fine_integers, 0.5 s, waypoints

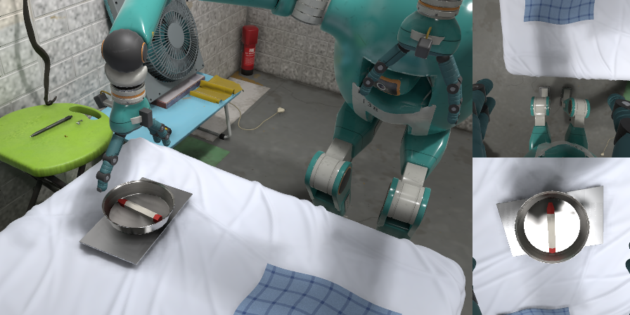R 627 -378 156, 0 1 -100, -100 0 0, 126, tips 0 -91 135, 12 89 136, -12 90 136. L 435 62 352, 0 0 -100, 0 -100 0, 126, tips 0 75 145, 12 -74 147, -12 -74 147. Camera 1195 126 718, -73 -36 -59, -48 87 6
62721,-37819,15608,-22184,22208,80,12610,0,-9135,13508,1151,8948,13645,-1152,8983,13645,43517,6207,35231,31412,19,-3,12610,0,7514,14545,1151,-7401,14657,-1152,-7402,14656

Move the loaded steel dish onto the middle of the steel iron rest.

done
